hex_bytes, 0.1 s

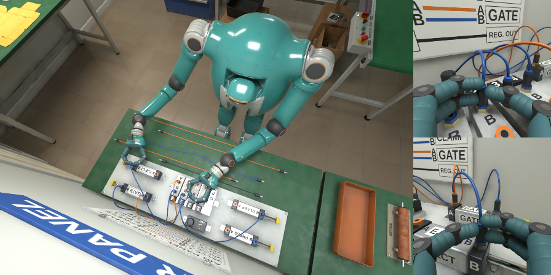R -396 875 239, -2 6 -100, -99 -10 1, 3, tips 0 -12 131, 12 6 130, -12 10 132. L -113 875 87, -72 6 -69, -69 11 72, 3, tips 0 12 130, 12 -6 130, -12 -11 131. Base. Camera 955, -5 92 39, 100 5 0

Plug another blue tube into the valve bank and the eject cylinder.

7E87FB7F8800800800FFF8007EC81D80081181180081A8107F880D7FF800800800FFF8008108048007E88138007E4810800800800
